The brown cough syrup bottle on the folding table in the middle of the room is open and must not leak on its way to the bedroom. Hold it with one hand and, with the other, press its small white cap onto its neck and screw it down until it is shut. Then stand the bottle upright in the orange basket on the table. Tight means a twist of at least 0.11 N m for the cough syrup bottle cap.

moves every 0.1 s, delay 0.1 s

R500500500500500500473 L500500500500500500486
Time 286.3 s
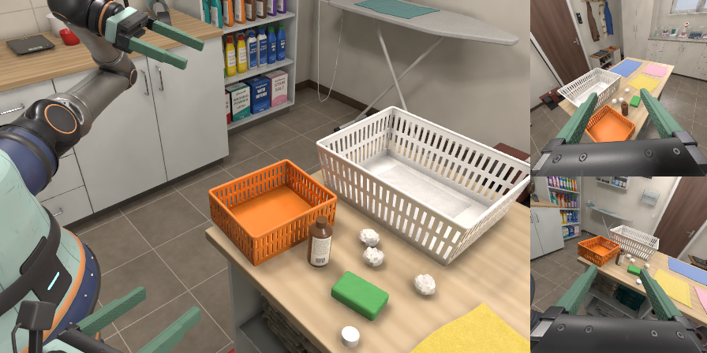C536 R469611338550528582586485452080e406654266 L467566439592533481480500402080e410599498

R507503503499501501500 L509503502
R519508506499502502500 L522508505500501501500
R530512510498503504500 L533519506501503503500
R537516512497504505500 L536531504501503503500
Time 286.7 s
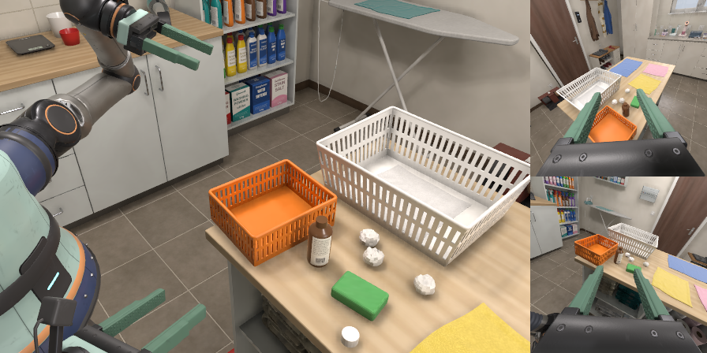C536 R474614340551530581586486451053e409654267 L474568440592535480478500402066e412602497

R539518513497504506500 L534539501501503503500
R540520513497505506500e524498517 L530544498502504503500
R540522514497505505500e522499519 L526547495502504503500
R540524514497505505500e520499519 L524548493501503503500
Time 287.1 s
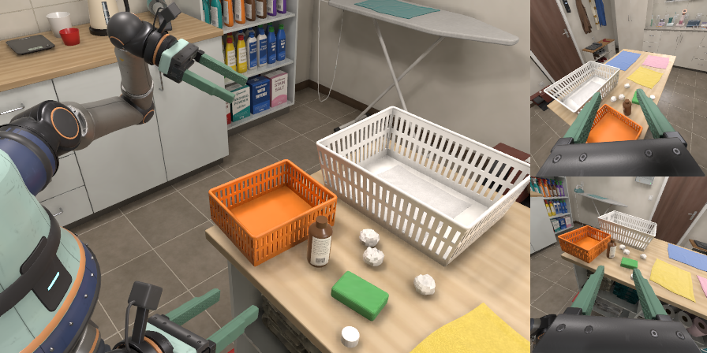C536 R491622346553538576584491446053e419652272 L488587440588540475473501404066e419619492

R538525514496506506500e519498519 L522548493501503503500
R537526514496506506500e518498520 L521549492501503503500
R536528514497506505500 L521550491501503503500
R535530514497506505500 L521549490501503503500
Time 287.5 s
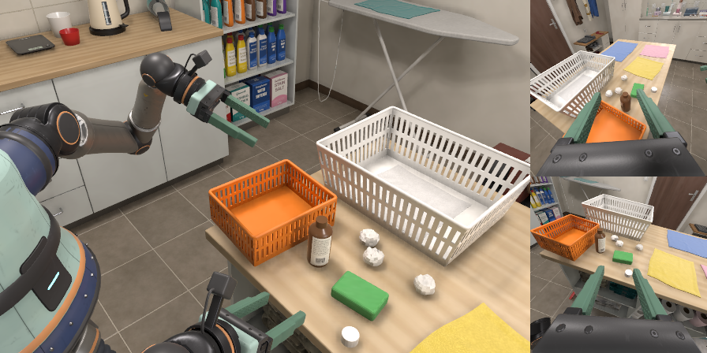C536 R508633353555547569580495440053e428651280 L499609437585545472468501405066e416637485

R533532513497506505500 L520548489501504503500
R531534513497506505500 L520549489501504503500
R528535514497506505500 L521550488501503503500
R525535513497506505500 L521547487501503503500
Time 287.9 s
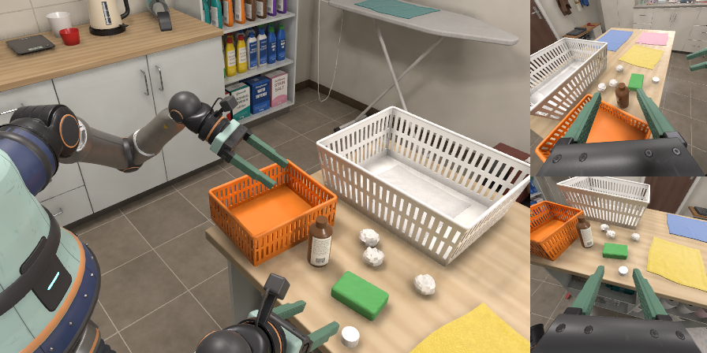C536 R522648359556555562575498434053e434650289 L508631432581549468463501407066e412646479

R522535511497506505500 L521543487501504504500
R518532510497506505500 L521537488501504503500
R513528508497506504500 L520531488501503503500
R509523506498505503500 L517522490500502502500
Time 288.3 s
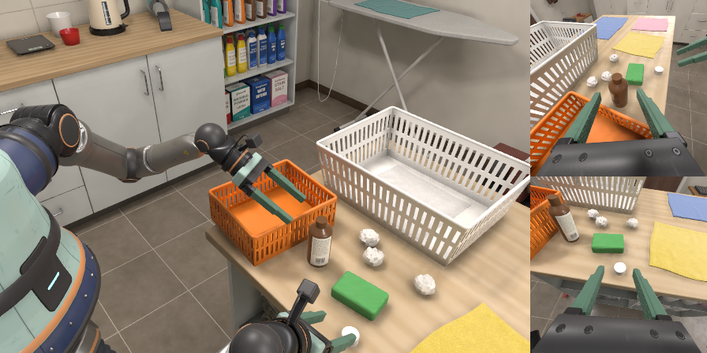C536 R530663364557562554569500428053e437649297 L517649426576554464457500410066e413651474

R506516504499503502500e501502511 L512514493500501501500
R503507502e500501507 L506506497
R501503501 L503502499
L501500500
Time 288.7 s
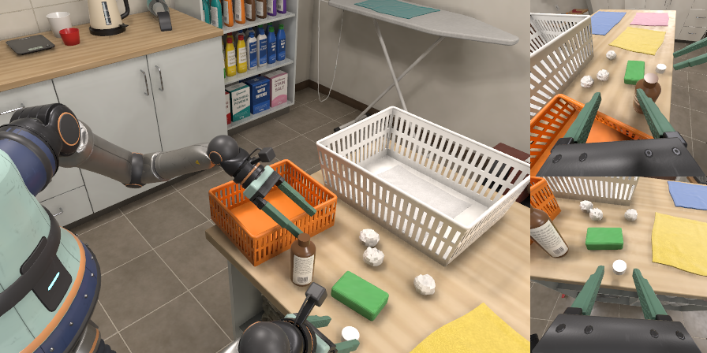C536 R533668365557564551567500426053e438650302 L522654423575555463456500410066e417652471

hold
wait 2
L490499493500503501504
L480498486501505501500
L476498483501506500500
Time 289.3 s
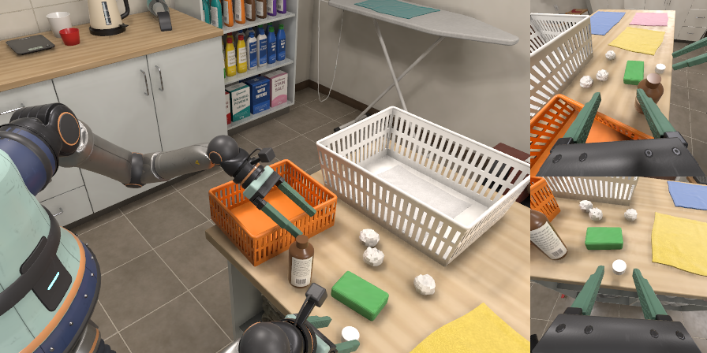C536 R533669365557564551567500426053e438650302 L520654422574555462454500411070e417652471

L477499481500507500500
L485502481500507501500
L493505484500505501500
L498504490500503500500
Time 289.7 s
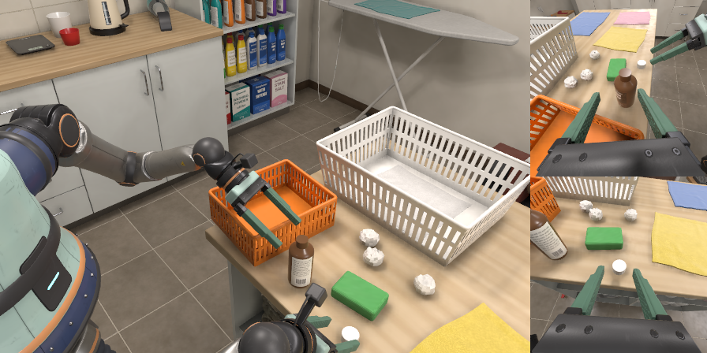C536 R533669365557564551567500426053e438650302 L511654414570556456446500416070e413652472

L500503495
hold
hold
hold
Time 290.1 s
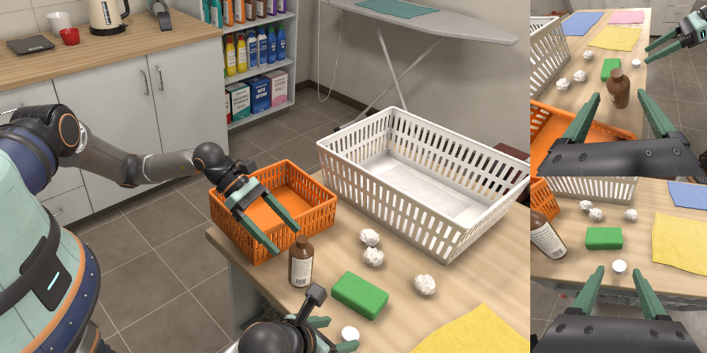C536 R533669365557564551567500426053e438650302 L511655411568556454444500417070e414653471

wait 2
R505509504 L507506495
R510518507 L515512490
R511520509 L517514488
R511518509499501500500 L515513489
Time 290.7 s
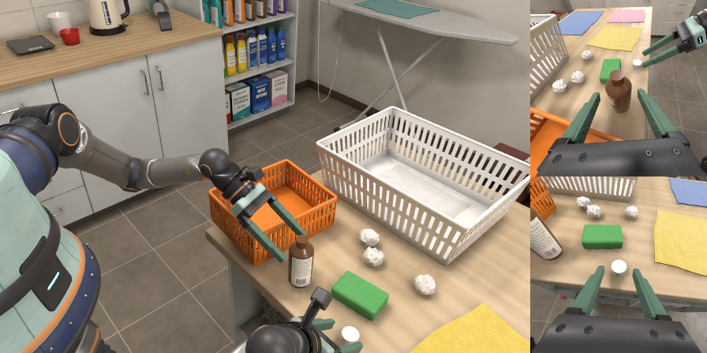C536 R535674367557564551567500426053e439649304 L515659408568556454444500417070e416654469

R509514508 L513510491
R507510506500500500460 L510507493499500500460
R505505504500500500460 L505504496499500500460
R502502502500500500460 L502502499500500500460
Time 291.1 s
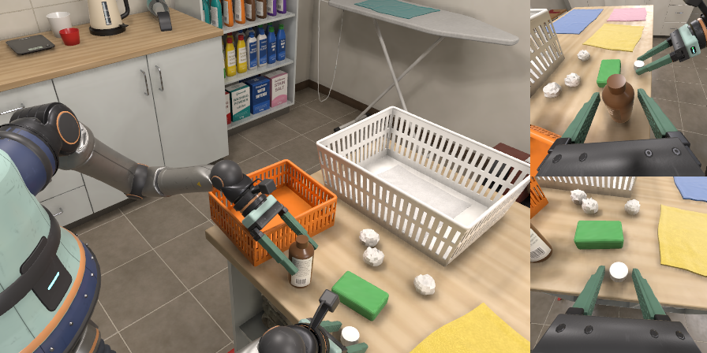C536 R539679370557564551566500425046e441647308 L520663405568556453444499417065e420656464

R500501501500500500460 L501501500500500500460
R500501500 L501500500500500500460
L500500500500500500490
L500500500500500500490
L500500500500500500490
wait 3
R499486500500499501500 L498491498500502500500
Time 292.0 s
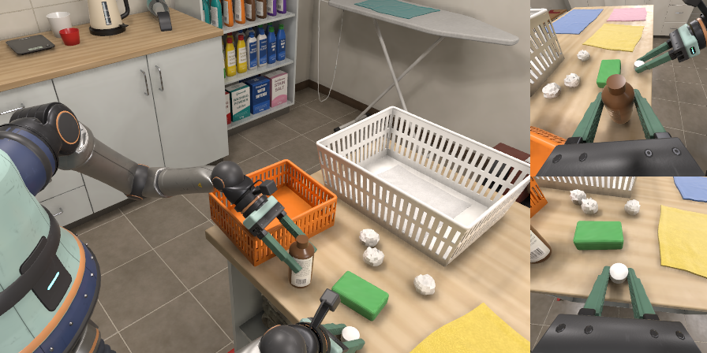C536 R539679370557564551566499425032e441647309 L520663405568556453444500417051e420656464

R498470500500498501500 L495481495500503500500
R495455501500497500500 L488476489500505500500
R491451502500496500500 L482478482500506500500
R486450504500496500500e507491496 L477482477500506500500
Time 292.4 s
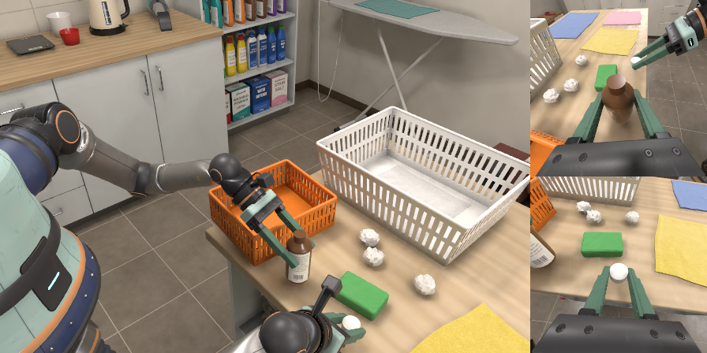C536 R538668370556565552568500427032e443644307 L518657402566556450440500420051e422654465

R481450504500496500500e505493497 L473487474500506500500
R474454505500496500500 L473491474500506500500
R469458506500496500500 L473494473500506500500
R463465507500495501500 L475497476500506500500
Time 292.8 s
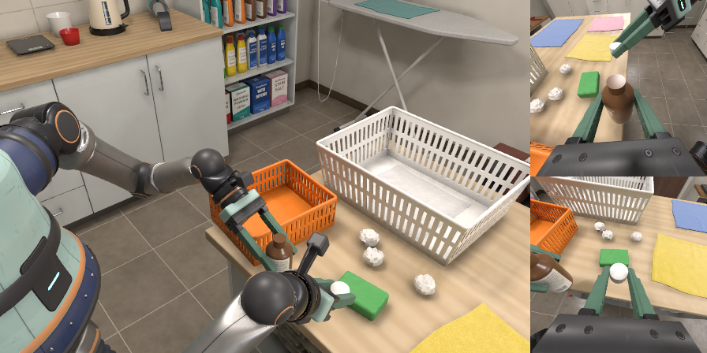C536 R530646372553565555572500431032e446641305 L507651391561557445433500426051e423655464

R458470508500495501500 L477500478499506500500
R454478509500496500500e496506499 L480501481499506500500
R453486510500496500500e493509501 L482502483500506499500
R456493509500496501500e493509500 L486503487500505499500
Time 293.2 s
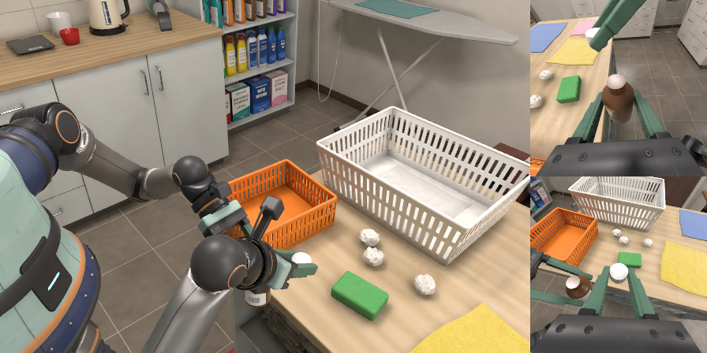C536 R512633376550564558576500435032e445641303 L497650381556556439427500432051e422657461

R460498508500496501500e492510500 L490503490499503500500
R467502507501496501500 L494502494500502501500
R475504506 L497501498500501500500
R485504503500498500500
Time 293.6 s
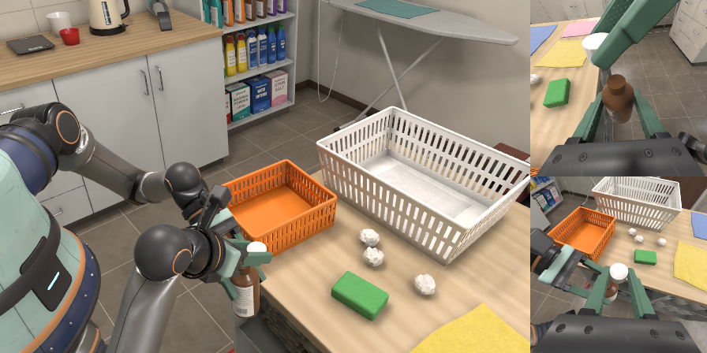C536 R495630379546564561580500439032e442646303 L492652377553556436423500436051e421658460

R494501502 L500500500
hold
R499500501
hold
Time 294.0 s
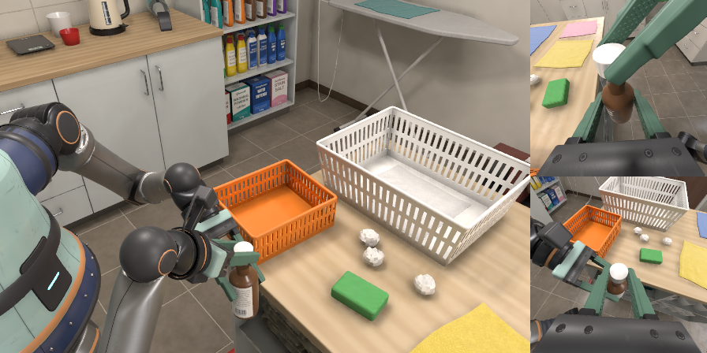C536 R491631380545564562581500441032e441647302 L492652377553556436423500436051e421658461

hold
hold
R499505500
R498509500
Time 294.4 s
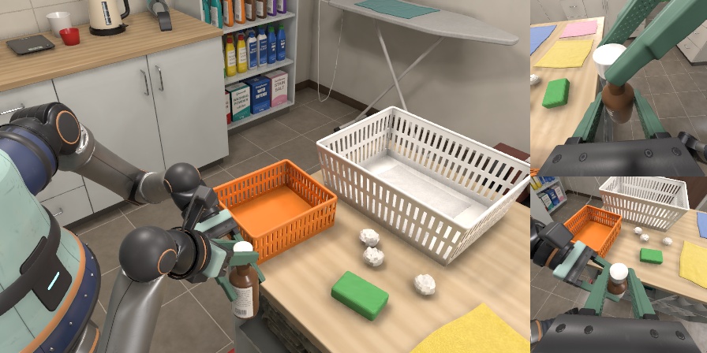C536 R491632380545564562581501441032e441647302 L492652377553556436423500436051e421658461

R499512500
R500514500
R500513500
R500510500
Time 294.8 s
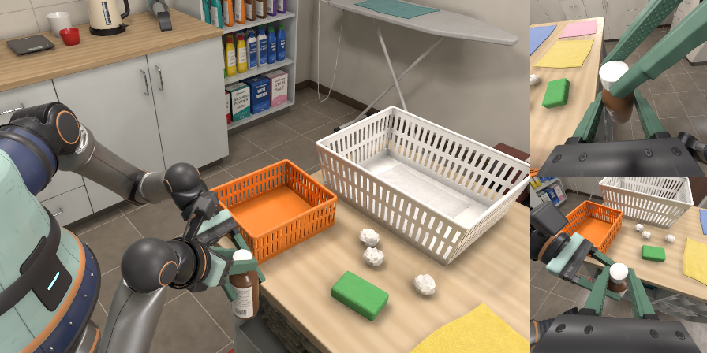C536 R490637380545564562581500441032e438650301 L492652377553556436423500436051e421658461

R500507500
R500505500500500500516
hold
hold
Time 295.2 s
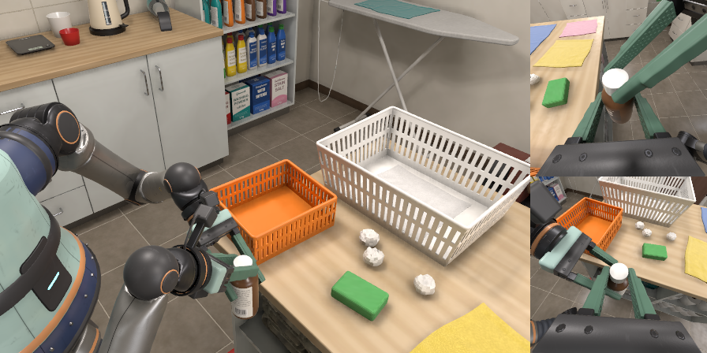C536 R490640380545564562581500441038e436651300 L492652377553556436423500436051e421658461

hold
R500500500499500501500
R501500500496499502500
R501500501492497502500
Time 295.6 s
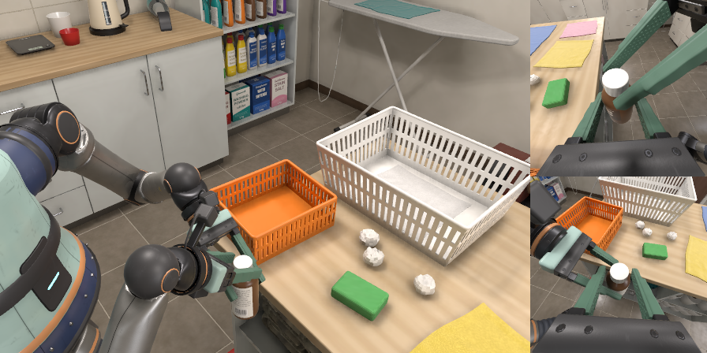C536 R490640380544565561581500441048e436651300 L492652377553556436423500436051e421658461

R500501501488495503500
R499501501485494505500
R499501500484494505500e525468505
R500501500484494505500e524465501
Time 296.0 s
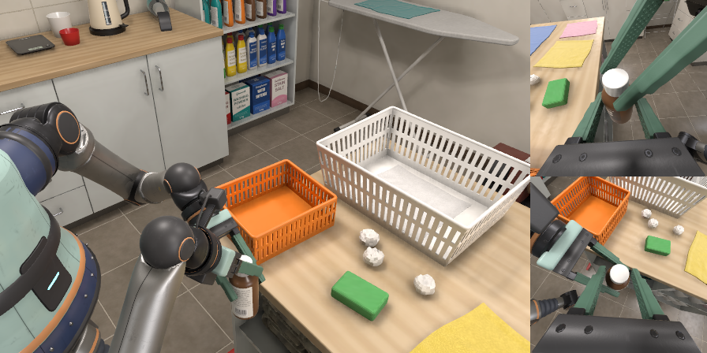C536 R490640381536578551585495448048e444643303 L492652377553556436423500436051e421658461

R500501498484494506500e522464502
R499501499485493507500e518465505
R499501499485492507500e516465508
R499501500486492507500e513467510
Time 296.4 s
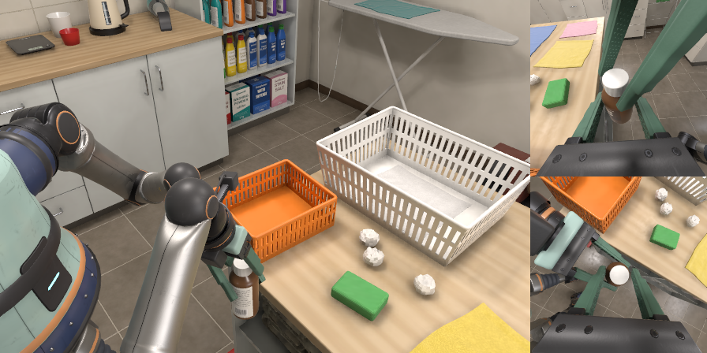C536 R490641380524591533591492458048e453628305 L492652377553556436423500436051e421658460

R499500499486492507500e511466512
R498500499486493507500e508468514
R498501499486492508500e506469517
R499501499487492508500e504471519
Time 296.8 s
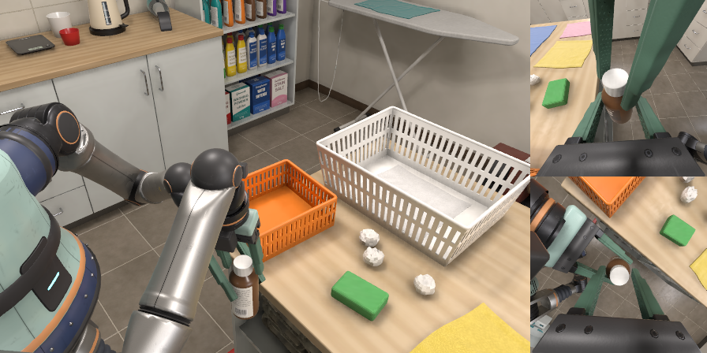C536 R490641380510598514595494471048e458613310 L492652377553556436423500436051e421658461

R499499499489493507500e502474518
R499499500492493505500e500478512
R500500500496484503500e500480503
R500501500499472501500e501477496 Le500500501
